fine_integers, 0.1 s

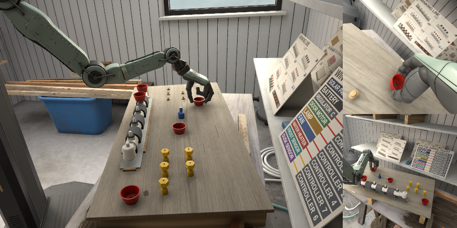R 783 29 753, 0 1 -100, 97 -24 0, 46, tips 19 20 149, 31 85 150, 8 86 150, -13 49 73. Base. Camera 396 -1098 1264, 19 88 -44, 97 -24 -7
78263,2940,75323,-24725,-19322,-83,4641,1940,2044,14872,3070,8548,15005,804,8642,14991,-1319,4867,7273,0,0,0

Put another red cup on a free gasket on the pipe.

76414,2343,77089,-24685,-19374,-88,3172,2047,3120,14755,2979,7875,14891,800,8212,14877,-1320,4977,7007,7,2,-1
